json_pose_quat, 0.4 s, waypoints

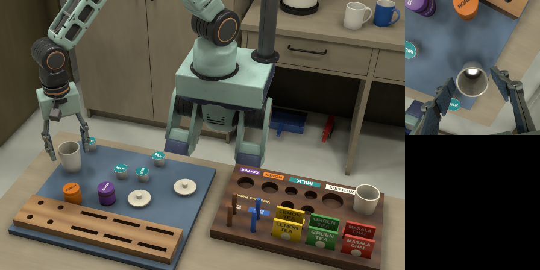R 448 -284 86, 1 0 -100, 64 -77 0, 74. Base. Camera 1372 365 965, -76 -23 -61, -29 96 0
{"arm": {"position": [0.448, -0.284, 0.086], "rotation": [0.001, -0.941, -0.339, -0.003], "gripper": 0.074}, "base": [0.000, 0.000, 0.000]}

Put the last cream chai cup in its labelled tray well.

{"arm": {"gripper": 0.051}}
